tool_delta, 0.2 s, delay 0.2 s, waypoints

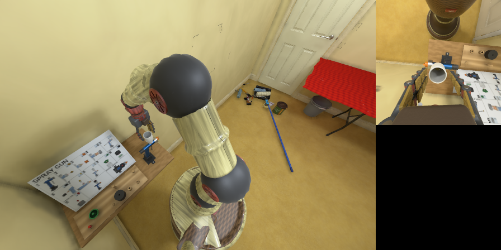R -244 678 439, 0 100 0, -56 0 -83, 63. Base. Camera 951, 0 80 60, 100 0 0

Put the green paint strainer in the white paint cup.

R496564480500500458500 B500500500
